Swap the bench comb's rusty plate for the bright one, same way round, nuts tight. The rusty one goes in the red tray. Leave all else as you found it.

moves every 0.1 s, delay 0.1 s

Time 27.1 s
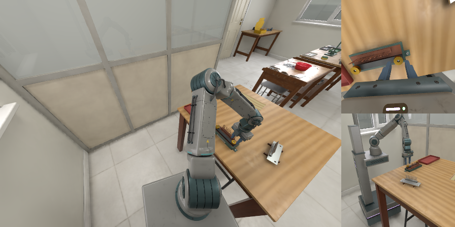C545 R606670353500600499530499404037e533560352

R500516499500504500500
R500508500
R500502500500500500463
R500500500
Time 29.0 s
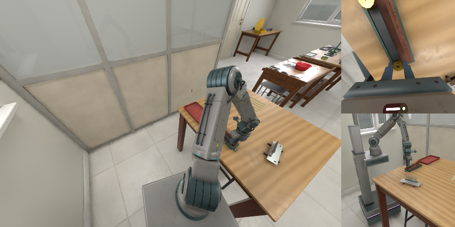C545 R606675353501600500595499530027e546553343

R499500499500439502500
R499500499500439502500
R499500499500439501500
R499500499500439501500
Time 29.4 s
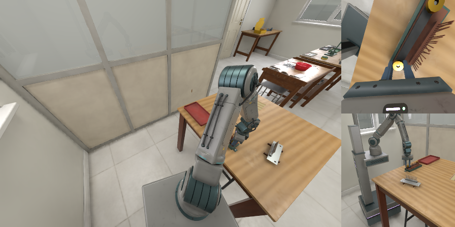C545 R606675353501600500529500596027e555547334

R499500499500439501500
R499500499500439501500
R499500499500439501500
R499500499500439501500
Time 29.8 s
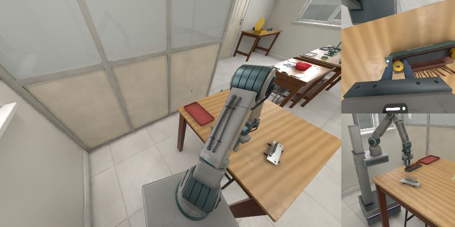C545 R606675353501600500445500584027e561545327

R499500498500439501500
R499500498499439501500
R500500498499439501500
R500500499499439501500
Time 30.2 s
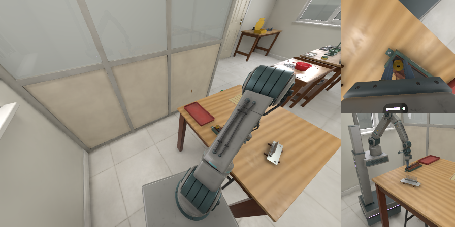C545 R606675353501600500401501512027e568544320

R500500499500439501500
R500500499500439501500
R500500499500439501500
R500500499499439501500
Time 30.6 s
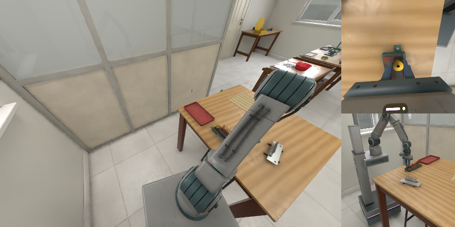C545 R606675353501600500420501441027e572544315

R500499499499439501500
R500499499499439501500
R500499499500441501500
R500499499500450501500
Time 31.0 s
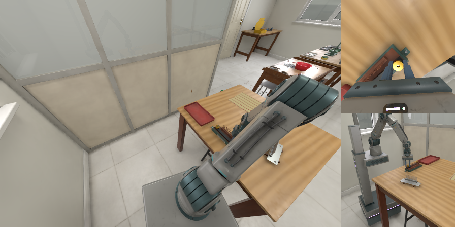C545 R606675353501600500504500400027e580546306

R500499499500462501500
R500499499500479500500
hold
hold
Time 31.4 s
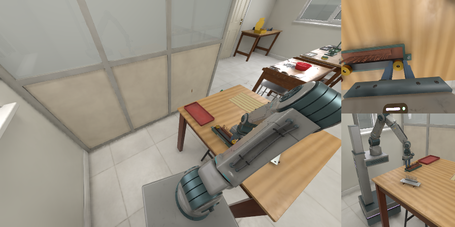C545 R606675353501600500548500412027e583547304

R500499499499500500510
R499499499499503500500
R499499499500514500500
R499500500500528500500
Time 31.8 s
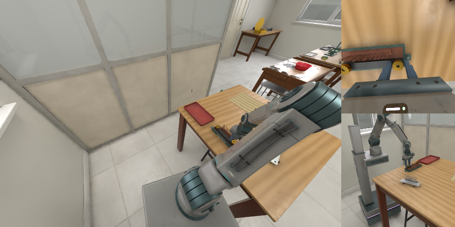C545 R606675353501600500548499412037e583547304

R500501501500543500500
R500500501500554500500
R499500500500560500500
R499500500499561499500
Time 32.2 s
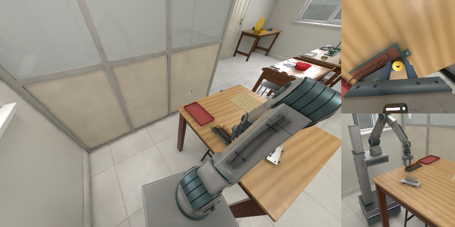C545 R606675353500600500494500400037e579546308

R500500500499561500500
R500499501500561500500
R500499499500561499500
R500500500499561499500
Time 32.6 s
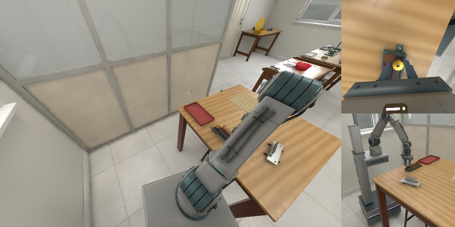C545 R606675353500600500414500449037e571544316

R500500500499561500500
R500500500500561500500
R500500500500561499500
R499500500499561499500
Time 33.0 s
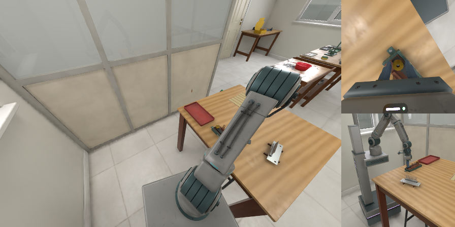C545 R606675353500600500403500522037e567544321

R500500500499561500500
R500500500500561500500e483505518
R500500500500561500500
R499500500500560500500
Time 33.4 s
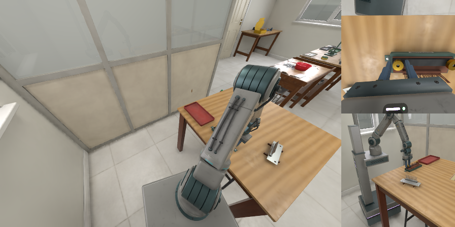C545 R606675353500600500454500589037e560546329

R500500500500560499500
R500500500499561499500
R500500500499561500500
R500500500500561500500
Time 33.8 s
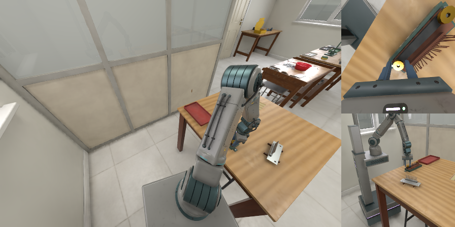C545 R606675353500600500538500593037e553548336

R500500499500561500500
R500500500500561499500
R500501500499561499500
R500500500500561500500
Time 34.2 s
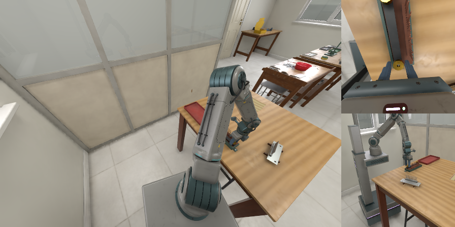C545 R606675353500600500598500521037e544554345

R500500500500561500500
R500500500500561500500
R500500500499561500500
R500500500499559500500
